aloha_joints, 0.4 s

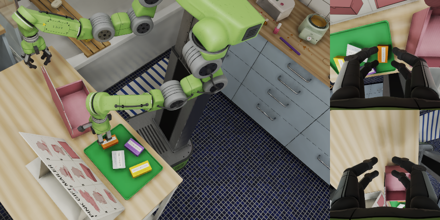R joints 11 7 67 42 113 156 -78, 555 -287 1018, 0 0 -100, -100 -1 0, 31, tips 18 -23 146, 18 23 146, -18 24 147, -18 -24 146. L joints -10 -31 85 54 127 139 -133, 450 132 947, 0 0 -100, 1 -100 0, 30, tips 18 23 146, 18 -23 147, -18 -23 147, -18 23 146. Torso joints 764. Base. Camera 674 696 2157, -38 -38 -84, -85 50 15
[-0.176, -0.534, 1.478, 0.951, 2.218, 2.420, -2.314, 0.24, 0.018, 0.023, 0.146, 0.018, -0.023, 0.147, -0.018, -0.023, 0.147, -0.018, 0.023, 0.146, 0.186, 0.121, 1.169, 0.728, 1.975, 2.723, -1.365, 0.24, 0.018, -0.023, 0.146, 0.018, 0.023, 0.146, -0.018, 0.024, 0.147, -0.018, -0.024, 0.146, 0.764, 0.000, 0.000, 0.000]

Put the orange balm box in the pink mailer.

[-0.177, -0.540, 1.481, 0.956, 2.216, 2.421, -2.313, 0.24, 0.018, 0.023, 0.147, 0.018, -0.023, 0.147, -0.018, -0.023, 0.147, -0.018, 0.024, 0.146, 0.193, 0.123, 1.161, 0.741, 1.976, 2.718, -1.351, 0.24, 0.018, -0.023, 0.146, 0.018, 0.024, 0.146, -0.018, 0.023, 0.147, -0.018, -0.023, 0.146, 0.764, -0.004, -0.003, 0.012]
